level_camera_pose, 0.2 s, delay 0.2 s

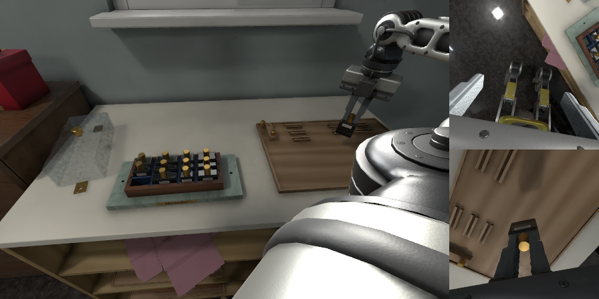R 349 291 459, 1 100 1, 75 0 -67, 14. L -299 47 68, 0 100 0, 69 0 72, 110. Base. Head -46 42. Camera 426, 0 67 74, 100 0 0
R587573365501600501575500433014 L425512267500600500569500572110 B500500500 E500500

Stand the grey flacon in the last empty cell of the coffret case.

R558571356500600500586500449000
